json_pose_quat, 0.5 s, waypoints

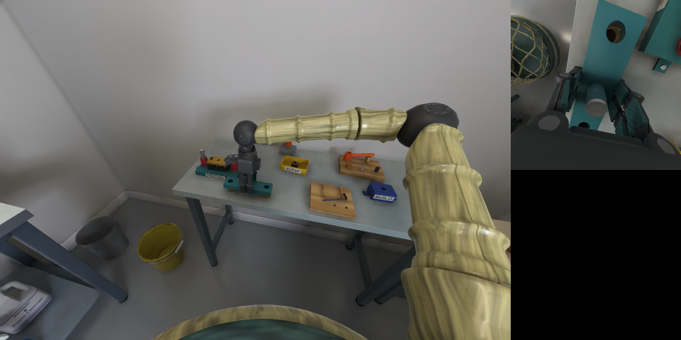R 657 -34 898, 0 0 -100, 94 -34 0, 54. Camera 136 -9 1384, 78 -8 -62, -10 -99 0
{"arm": {"position": [0.657, -0.034, 0.898], "rotation": [0.002, 0.818, 0.576, 0.000], "gripper": 0.054}}

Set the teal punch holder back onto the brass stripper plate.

{"arm": {"position": [0.657, -0.035, 0.906], "gripper": 0.044}}
